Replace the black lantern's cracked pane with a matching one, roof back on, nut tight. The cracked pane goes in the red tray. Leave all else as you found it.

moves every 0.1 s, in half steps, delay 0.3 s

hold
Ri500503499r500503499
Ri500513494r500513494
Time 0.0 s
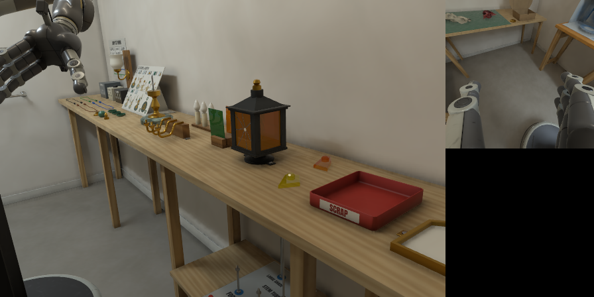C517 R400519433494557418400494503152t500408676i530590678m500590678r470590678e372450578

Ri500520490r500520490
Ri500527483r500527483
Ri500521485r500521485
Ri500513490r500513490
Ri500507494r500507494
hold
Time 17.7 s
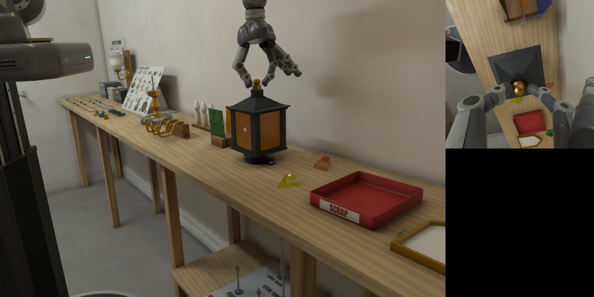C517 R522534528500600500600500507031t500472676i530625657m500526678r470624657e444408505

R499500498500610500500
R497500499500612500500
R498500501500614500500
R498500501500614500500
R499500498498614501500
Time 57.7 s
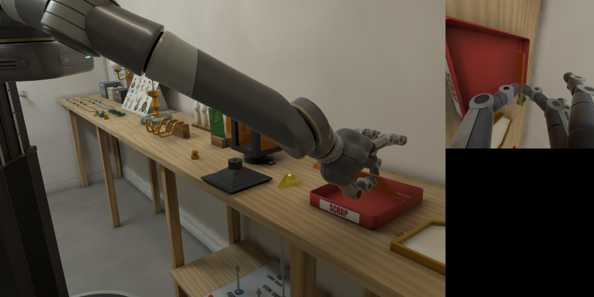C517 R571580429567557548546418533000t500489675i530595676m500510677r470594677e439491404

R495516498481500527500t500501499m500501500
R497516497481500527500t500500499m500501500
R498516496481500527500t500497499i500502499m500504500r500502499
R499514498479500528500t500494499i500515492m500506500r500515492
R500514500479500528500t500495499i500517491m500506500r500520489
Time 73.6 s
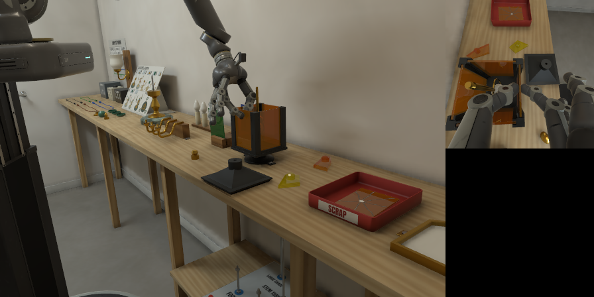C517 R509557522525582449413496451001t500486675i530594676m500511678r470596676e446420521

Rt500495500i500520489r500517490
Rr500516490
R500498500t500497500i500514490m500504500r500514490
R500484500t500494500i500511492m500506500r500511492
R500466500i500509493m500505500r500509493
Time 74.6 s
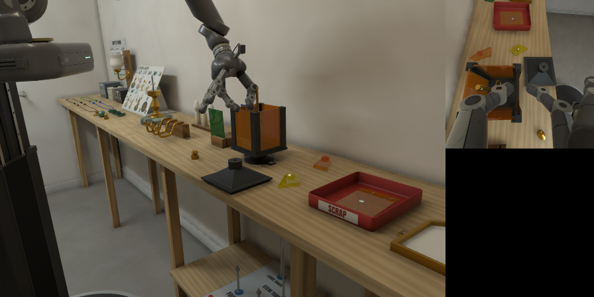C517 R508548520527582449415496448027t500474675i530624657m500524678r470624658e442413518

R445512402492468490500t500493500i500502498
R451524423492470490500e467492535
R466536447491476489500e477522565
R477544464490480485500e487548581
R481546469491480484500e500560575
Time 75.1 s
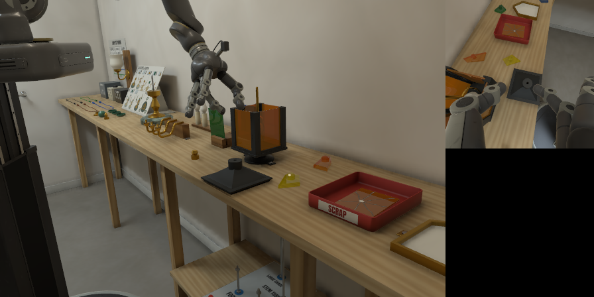C517 R496549497545576454431497427055t500460676i530623659m500538678r470624657e433404517

R485552474491478482500
R490566485490478480500
R496568495492480480500
R499552503493486483500
R499532503495490489500
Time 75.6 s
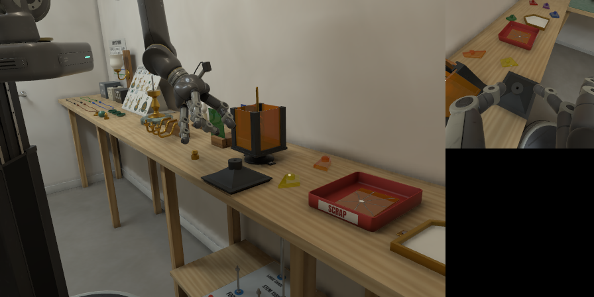C517 R492563489564564459447498415056t500460676i530623659m500539678r470625657e435422536

R498514501
hold
hold
R507516497
R517534493t500504500i500502498m500496500
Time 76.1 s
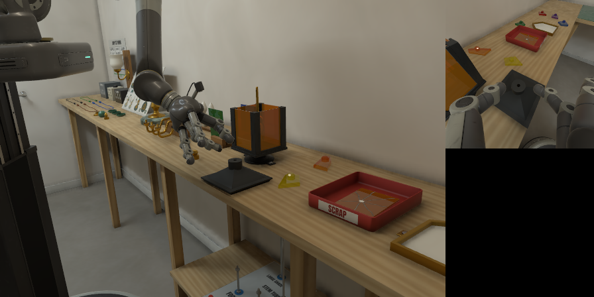C517 R491570489573557462454500411056t500460676i530623659m500539678r470625657e437436544

R524548490m500495500
R526552489t500504500m500495500
R521544489t500504500m500495500
R515530490t500504500m500495500
R509514494t500505500m500495500
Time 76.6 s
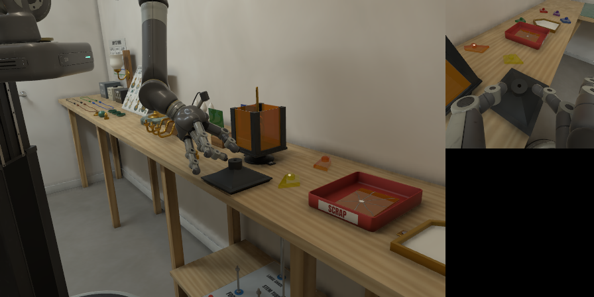C517 R496580487573557462454500411048t500463676i530622659m500534678r470625657e442446544

R502504499t500504500m500495500
Rt500504500m500495500
Rt500504500m500495500
Rt500500501m500498499
Rt500508498i500501499m500485495r500497503
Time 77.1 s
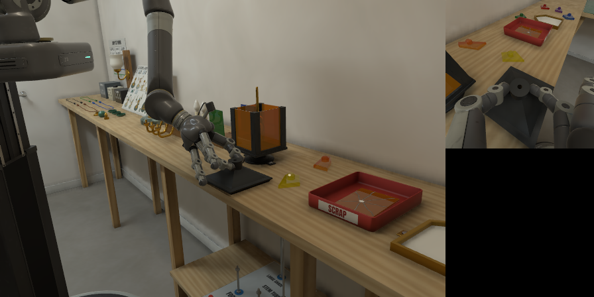C517 R498584486573557462454500411036t500469676i530622659m500528679r470625657e444451543

R500498500t500517494i500497502m500472489r500493506
R500484500t500524491i500493505m500464484r500493506
R500460500i500492506m500466485r500492506
R500426500t500524491i500495503m500465484r500492506
R500396500i500498501r500492506
R500382500500502500500r500492505
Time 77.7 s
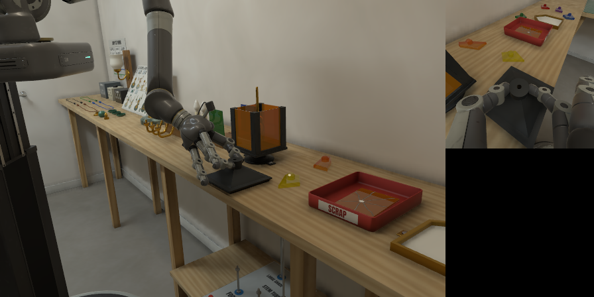C517 R498582486573557462454500411032t500470675i530613667m500525678r470618662e443447543

R499378498i500503498r500492505
R499378498r500492505
R502376499r500492505e414388464
R507378512499502498500e403400464
R515380531e405410457
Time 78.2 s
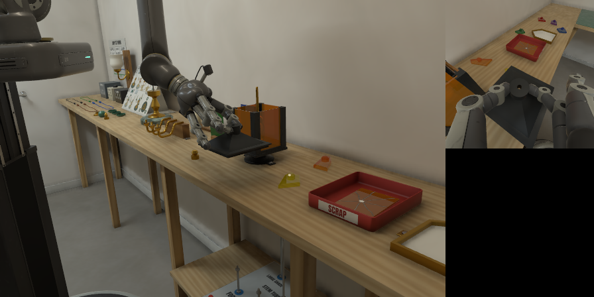C517 R498552486572558462454500411031t500470675i530604673m500525678r470606671e430414534

R530406557e424442473
R545438585500502500500
R556472605
R558494617499502498500
R556502611
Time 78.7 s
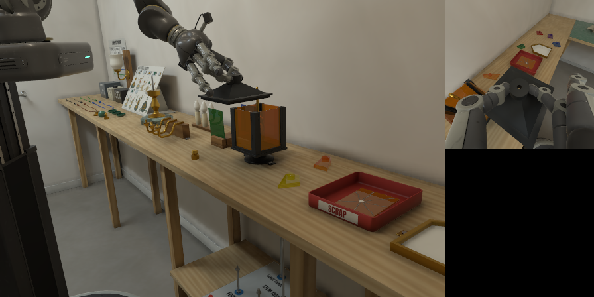C517 R503523495572558462453500412031t500470675i530605672m500525678r470599675e408394526

R553502604
R538502577
R524502549
R512498523
hold
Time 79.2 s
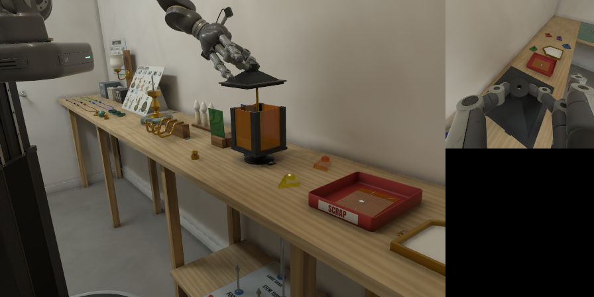C517 R518521525571557460451500413031t500470675i530605672m500525678r470599675e411403536

hold
R499514498
R499534498
R502554499500498500500
R502566499500496500500
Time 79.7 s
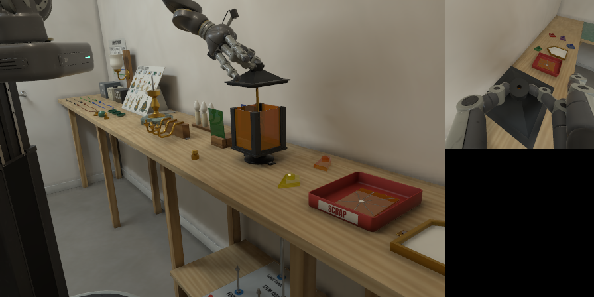C517 R520522529572557461452500412031t500470675i530605672m500525678r470599675e413405537

R499562498
R497550499t500518494i500502499m500473490
R497536499t500506499i500501500m500490498
R499524498t500499500m500501500
R500512500t500498500m500502500
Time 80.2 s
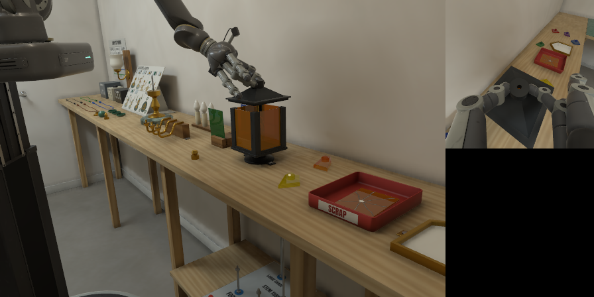C517 R520538529572557461453500412031t500470675i530605672m500525678r470599675e417416545

Rt500497500m500502500
Rt500497500m500502500
R499500498i500502499m500503500r500502499
R499496498t500497500i500503498m500504500r500503498
R494484502t500493500i500509494m500509500r500513492
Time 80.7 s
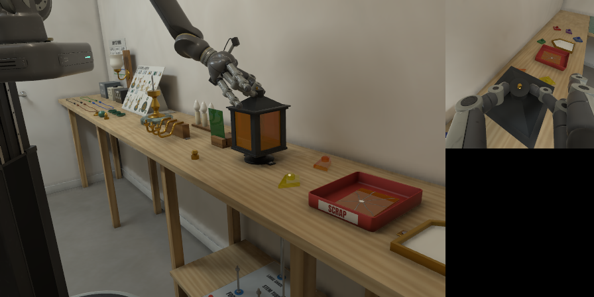C517 R520542529572557462453500412038t500467676i530605672m500529678r470599675e418419546

R491470504t500494500i500513490r500518488
R487456505502500504500i500512490r500518487
R486452508505502507500i500509493r500512490
R475466508511504511500i500508494r500508494
R461484509517508515500t500504500i500505496m500495500r500505496
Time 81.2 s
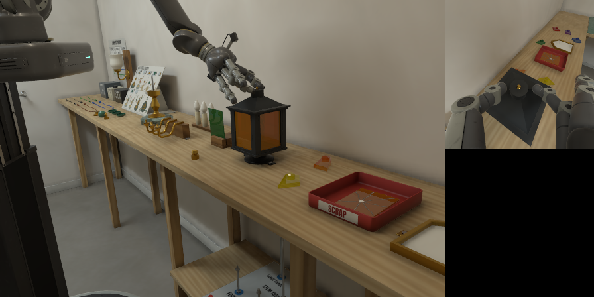C517 R518536530572558462453500411054t500461676i530616664m500538678r470616664e415413543

R437492515525512520500t500505500i500502498
R412496518533516528500m500494500
R395496523535520533500t500505500m500494500
R389498525537524537500t500501500m500498499
R389510525538528541500t500507498i500501499m500490497r500498502
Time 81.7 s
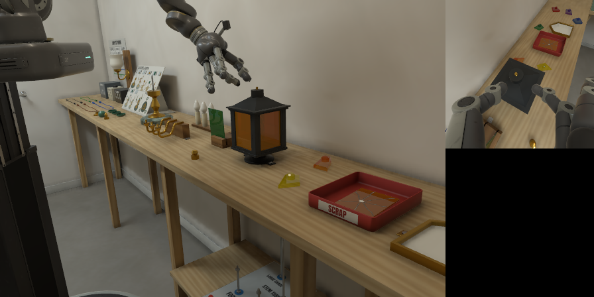C517 R503531533558576470445509417046t500464676i530623659m500534678r470625657e413398528

R397528522536530541500t500503500i500503497m500499500r500499500
R415562519533534538500t500505499i500502498m500493499r500499501
R437594515529536534500t500500501i500503497m500503501r500501499
R463616511522536528500t500499501i500505496m500503501r500504496
R483622505517532521500r500503497e594572520
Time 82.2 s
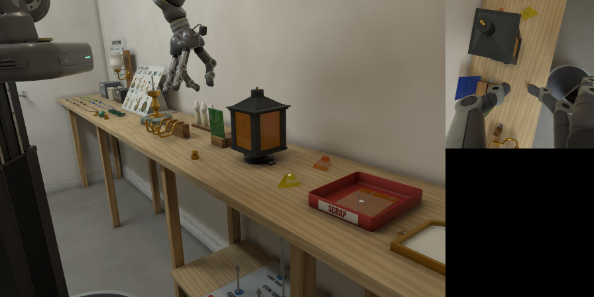C517 R474538540523597488422511439034t500469675i530621660m500527677r470622660e417390511

R493618499513528516500i500503497r500503497e589578518
R498606496510524513500r500504496e580578511
R501576497506518510500e558560505
R499546498505512507500
R497522499
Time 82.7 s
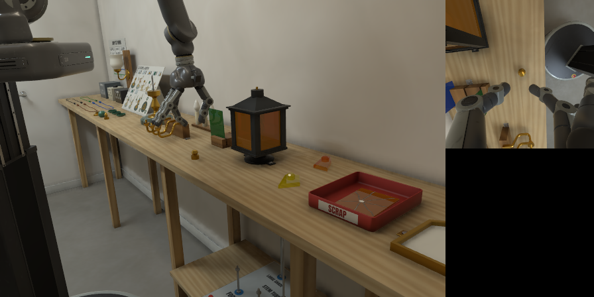C517 R468569542503600498406502465037t500468676i530624657m500529678r470622659e440409516

hold
hold
hold
R499512498t500502499m500497499r500502498
R497524497t500506499i500496504m500491498r500500499
R497538497t500503499i500500501m500496499r500503498
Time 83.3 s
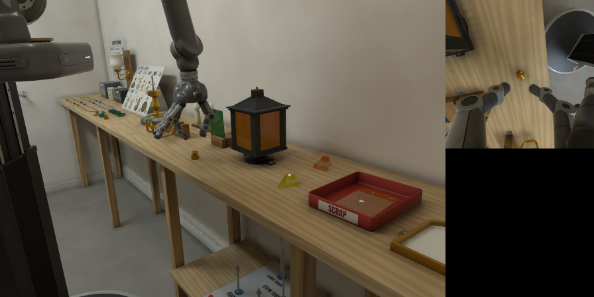C517 R468575542500600500405500470037t500468676i530625657m500529678r470622659e444414516

R497548499t500506499i500496504m500491498r500501499
R497548499t500499501i500501498m500504502r500505496
R500542500t500502501i500502498m500500502r500504496
R499534498t500509501m500493502
R499526498t500503499i500501499m500495498r500503497
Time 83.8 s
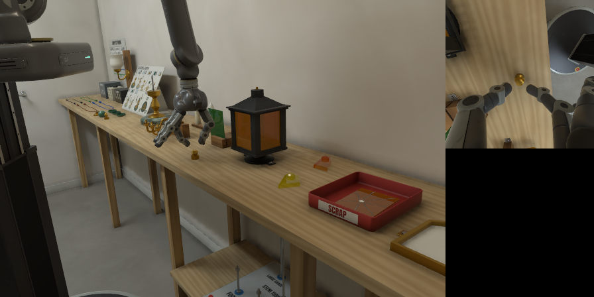C517 R468585541499600500405499470025t500473675i530622660m500521676r470620661e448422520

R500512500t500512496i500495505m500481493r500501499
Rt500520491i500493506m500469484r500498502
Rt500526488i500492506m500462480r500495504
Ri500492506r500493505
R500498500i500492506r500493505
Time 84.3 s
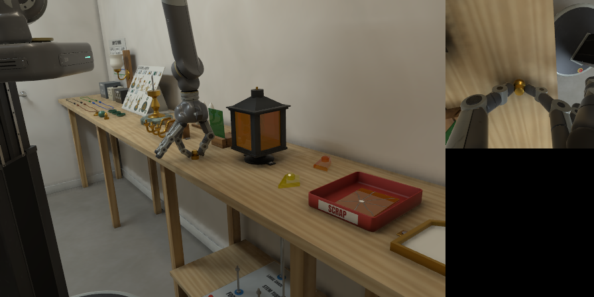C517 R468592541500600500405500470018t500477675i530622659m500518677r470619662e450427522

R500484500i500492505r500493505
R500464500i500492505r500492505
R500432500500504500500i500492505
R499406498500508500500i500492505
R500386500500508500500i500492504r500496502e451412455
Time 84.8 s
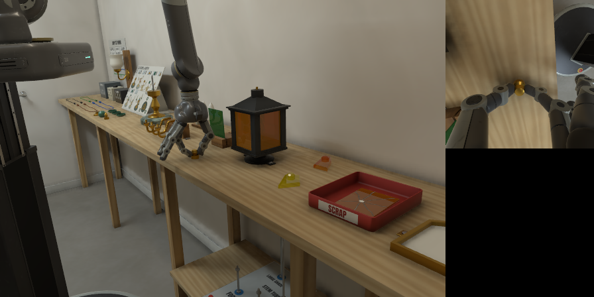C517 R468589541500600500405500470016t500479674i530609669m500518677r470609669e449424521

R500378500500510500500e444412452
R500376500498512501500i500496502r500496502e440418447
R504376498499512503500i500496502r500496502e437426446
R516380496501512502500
R529384492501512502500
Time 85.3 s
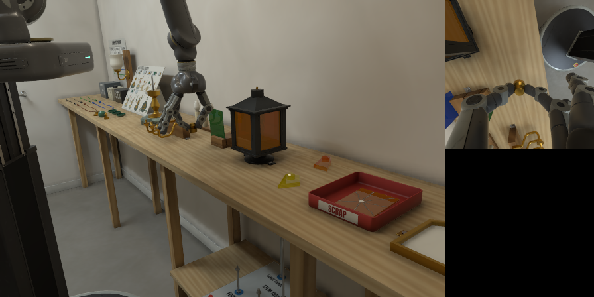C517 R468561541501600500403501478016t500479674i530598675m500518677r470602673e435401508

R557400486499514503500i500499500r500497501
R583420481499514503500
R605454477498514501500
R618484472500512500500r500498501e549530498
R622498470500512500500
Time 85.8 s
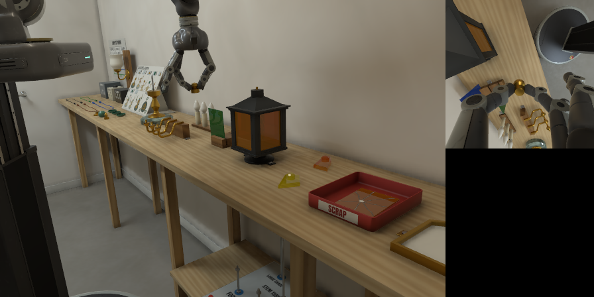C517 R477530539500600500401500490016t500479674i530594677m500518677r470597676e424389496

R622500470500512500500
R613502469499510498500e567548484
R598506475499508498500e558546483
R566512482501508497500
R532516494
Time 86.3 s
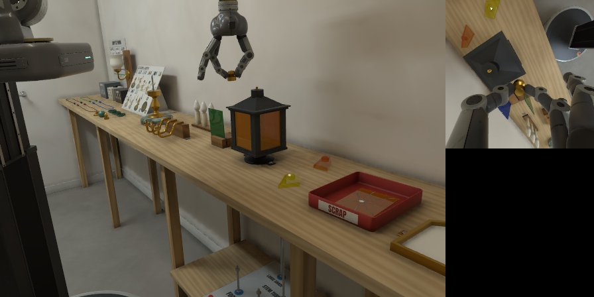C517 R509526531499600500400499501016t500479674i530594676m500518677r470594677e440400493

R510510498
R502502499
hold
hold
hold
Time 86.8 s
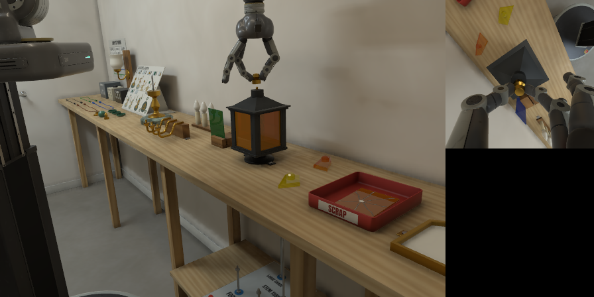C517 R521529528500600500400500505016t500479674i530594676m500518677r470594677e447406492

hold
hold
R498500501
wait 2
R500498500
hold
R500502500500496500500
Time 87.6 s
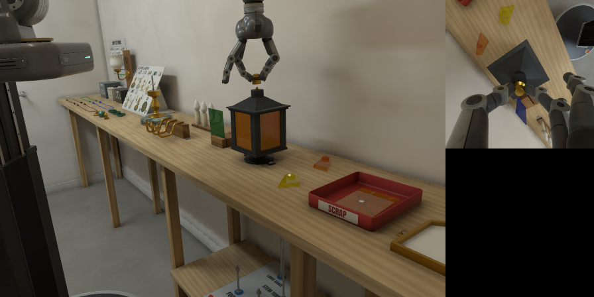C517 R521529528500600500400500505016t500479674i530594676m500518677r470594677e447406493

R500508500500486500500e509508490
R502514499500482500500
R501518497500486500500
R499514498500518500500
R497510499500566500500
R498510501501598502500
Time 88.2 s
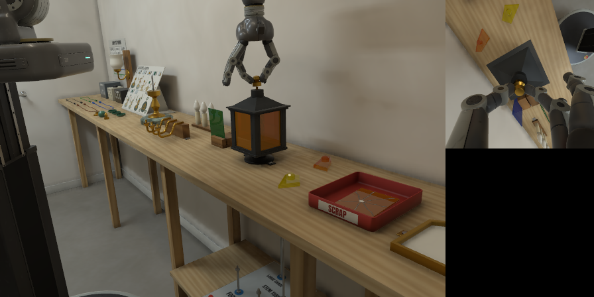C517 R522532528500600500400500495016t500479674i530594676m500518677r470594677e448407491

R499502503500608500500
R499502503500610500500
R501502502500612500500
R501502502498612501500e486502545
R501502502497610499500
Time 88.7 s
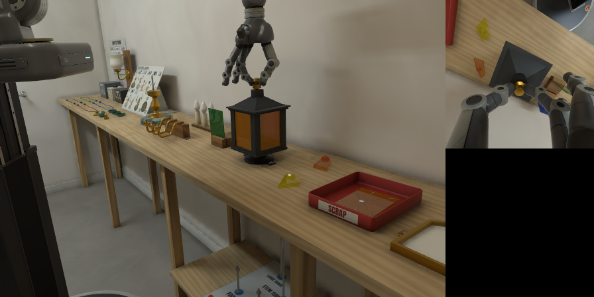C517 R521533528500600501431499572016t500478674i530594676m500518677r470594677e446407497

R501502502499610498500
R501502502500610500500
R501502502500610500500
R501502502498610501500
R501502502498610501500e487512546
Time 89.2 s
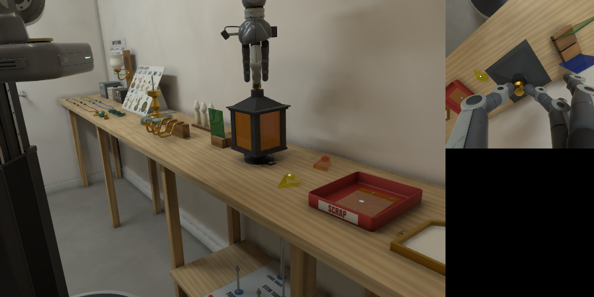C517 R522533528500600501530499595016t500478674i530594676m500518677r470594677e443408507

R502502499500612500500
R500502500500614500500
R500500500498616501500
R500500500498616501500
R500502500500616500500e485524549
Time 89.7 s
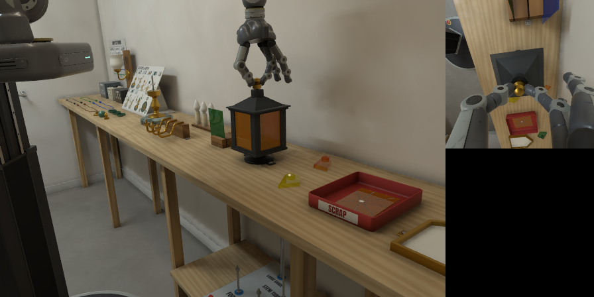C517 R522533528500600501598500518016t500478674i530594676m500518677r470594677e439410518

R499500498500616500500
R499500498500616500500
R500500500500616500500
R497500499501616502500
R498500501501614502500
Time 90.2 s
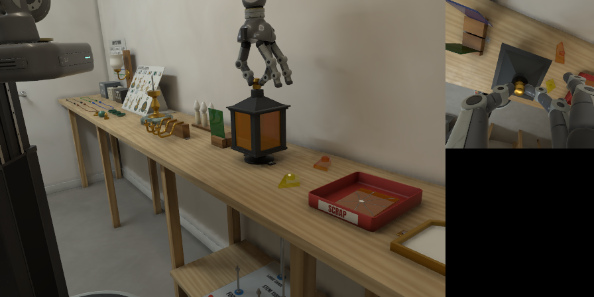C517 R522533528501600500558500419016t500478674i530594676m500518677r470594677e435416530

R498500501500614500500e487540546
R498500501500614500500
R498500501500614500500
R498500501500612500500
R498498501500610500500
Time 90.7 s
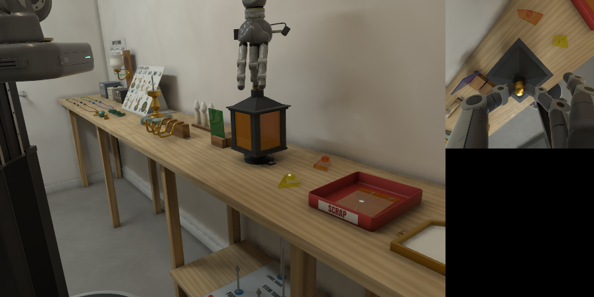C517 R522533528500600500453500412016t500478674i530594676m500518677r470594677e431426542

R499496503500608500500
R499494503500610500500e489554532
R499492503499610498500
R499490503499584498500
R499490503502538499500
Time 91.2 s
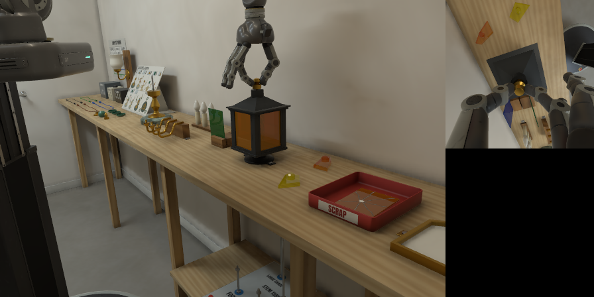C517 R521533528499600500400499500016t500478675i530594676m500518677r470594677e429439551

R500492500502508499500t500526488m500464481
hold
hold
Rt500513495m500481492
Rt500501500m500499500
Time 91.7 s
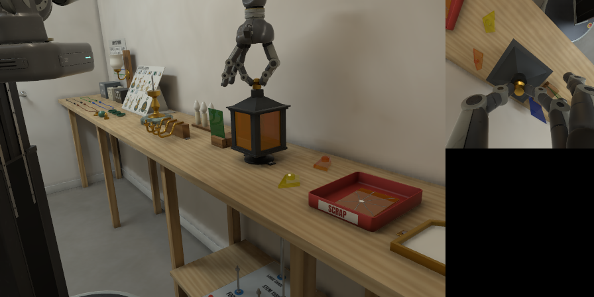C517 R521533528499600500408499538016t500478675i530594676m500517677r470594677e428445554

Rt500499500m500501500
Rt500498500m500502500
Rt500499499
hold
R499502498500474500500t500498499m500502499
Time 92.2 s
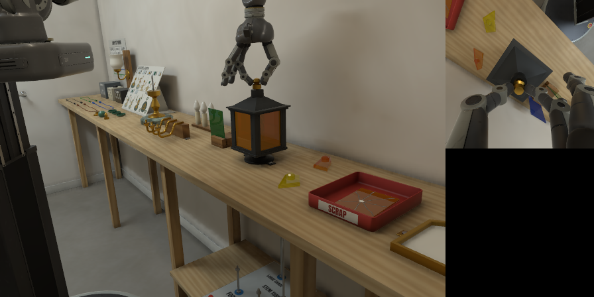C517 R521532528500600500407500538021t500475676i530594676m500520678r470594677e428444554

R499506498500430500500
R499506498500400500500m500502500
R499502498500390500500t500500501i500514493m500503501r500514493
R499500498500390500500t500499501i500517491m500504501r500517491
R501498497500390500500i500517490r500516490
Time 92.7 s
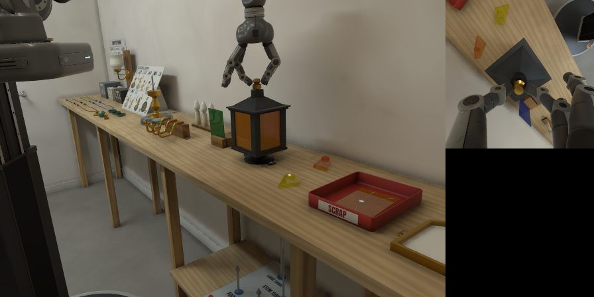C517 R521533528500600500400500492025t500473674i530594676m500522677r470594677e429438551

R502498499500390500500i500516489r500513490e509460468
R500500500500388500500i500513490r500513490
R500500500500384500500i500509493r500511492
R502498499500384500500i500505496
R501498497500386500500r500502498
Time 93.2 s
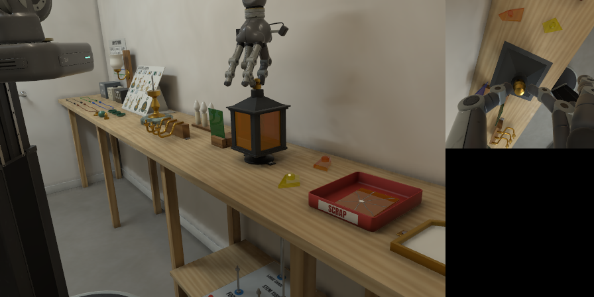C517 R522533528500600500460500408030t500472675i530620661m500525678r470618662e432425541

R500500500500386500500e512470461
R500500500500384500500r500503498
R500498500501384502500r500504496
R500498500501386502500r500502498
R500500500500386500500e513482462
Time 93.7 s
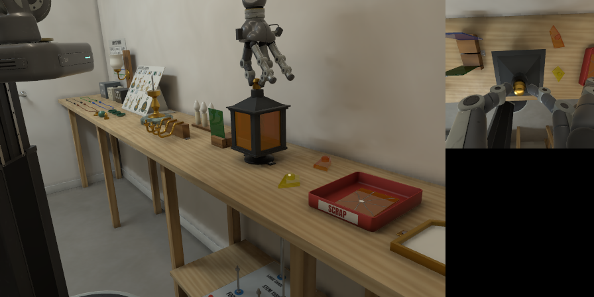C517 R522533528500600499565499424030t500472675i530625657m500526678r470622659e435416530

R501500502500386500500
R499498503501384502500
R500498500501384502500
R499500498500386500500
R500500500502386499500e512490465
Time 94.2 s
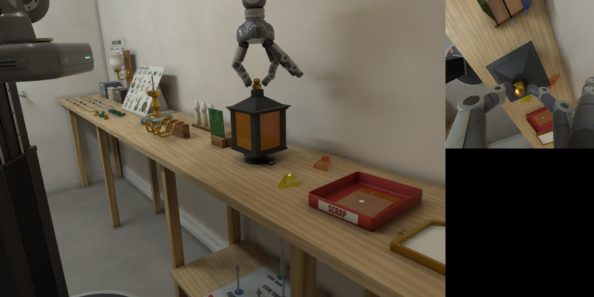C517 R522533529500600500596500526030t500472675i530625657m500526678r470625657e440410518

R498500501500388500500
R498500501500390500500
R500500500500392500500
R499498498500390500500
R497500499501390502500
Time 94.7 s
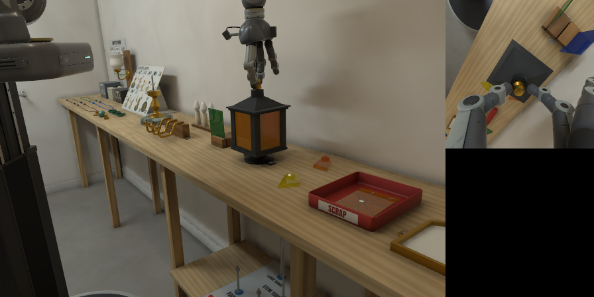C517 R522533529500600500520500598030t500472675i530625657m500526678r470625657e443408507

R497500499501392502500e511500469
R499500498500392500500
R500500500500390500500t500501500m500498500
R499500498500390500500t500504500m500496500
R501500497500392500500
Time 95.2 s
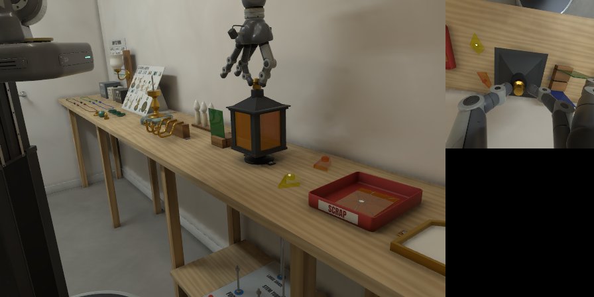C517 R521533529500600500424500565030t500472675i530625657m500526678r470625657e446407497

R501500497500424500500t500504500m500496500
R500500500500470500500t500504500m500496500
Rt500501500m500496500
Rm500499500
Rt500511496i500498502m500484493r500496503
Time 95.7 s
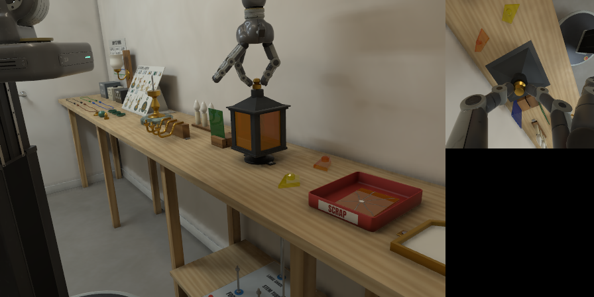C517 R522533528500600500400500493021t500476676i530625657m500521678r470625657e449408490

R499500503500534500500t500521491i500494505m500470485r500493506
R499500503500580500500t500526488i500491508m500463480r500492506e490496528
R499498503500604500500i500492506r500492506
R499498503500610500500t500525489i500492506r500492506
R501498502500612500500i500492506r500492505
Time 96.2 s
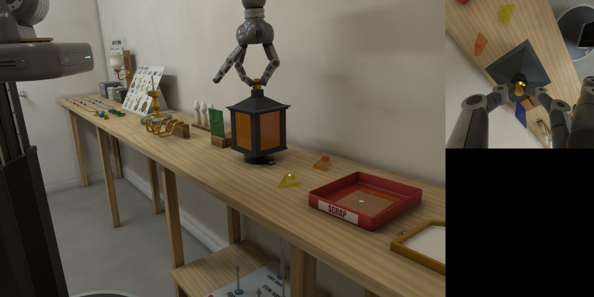C517 R521533528500600500403500523016t500478675i530619662m500518677r470618662e448408493

R501498502499612498500i500492505r500492505e485498538
R501498502499610498500i500493504r500492505
R501498502500610500500r500492505
R501498502500610500500i500494503r500492505
R501498502500610500500i500493504r500492504e484504541
